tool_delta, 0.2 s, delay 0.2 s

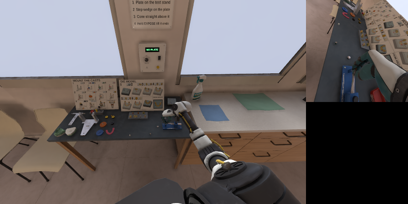R 105 663 518, 0 100 0, -91 0 41, 1, tips 15 38 124, 24 54 126, 6 55 126, -10 41 62, -21 40 56. Base. Head -26 41. Camera 728, 0 66 76, 100 0 0

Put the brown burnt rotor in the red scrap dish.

R500500484500500500499t500505499i499497499m500497499r500500500l500500500 B500500500 E500500
